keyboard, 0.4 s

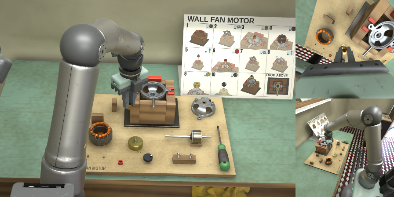R -16 1041 1177, -1 100 0, 78 1 62, 14. Base. Camera 1191, 3 65 76, 100 -4 0

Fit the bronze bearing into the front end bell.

> d32 r12 w40 e15 x14
